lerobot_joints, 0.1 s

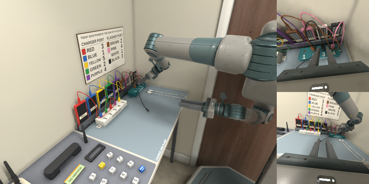R joints -4 5 -78 123 -73 -67 -124, 372 133 113, 96 28 -10, 28 -96 1, 26. L joints 90 1 -125 73 -130 67 115, 815 30 66, 68 25 -69, 34 -94 0, 27. Torso joints 724. Base. Camera 7 814 569, 64 -61 -46, -69 -72 -1
{"right_j1.pos": -3.8, "right_j2.pos": 4.7, "right_j3.pos": -77.6, "right_j4.pos": 123.3, "right_j5.pos": -73.1, "right_j6.pos": -66.8, "right_j7.pos": -123.9, "right_grip.pos": 20, "left_j1.pos": 90.4, "left_j2.pos": 0.9, "left_j3.pos": -125.0, "left_j4.pos": 72.7, "left_j5.pos": -130.4, "left_j6.pos": 66.8, "left_j7.pos": 114.6, "left_grip.pos": 21, "t1.pos": 724.3, "forward.pos": 0.0, "left.pos": 0.0, "turn_left.pos": 0.0}

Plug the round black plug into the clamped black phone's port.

{"right_j1.pos": -3.8, "right_j2.pos": 4.7, "right_j3.pos": -77.6, "right_j4.pos": 123.2, "right_j5.pos": -73.1, "right_j6.pos": -66.7, "right_j7.pos": -123.8, "right_grip.pos": 20, "left_j1.pos": 93.7, "left_j2.pos": 1.3, "left_j3.pos": -124.7, "left_j4.pos": 79.0, "left_j5.pos": -128.7, "left_j6.pos": 70.0, "left_j7.pos": 117.0, "left_grip.pos": 21, "t1.pos": 725.2, "forward.pos": 0.0, "left.pos": -0.1, "turn_left.pos": 0.0}
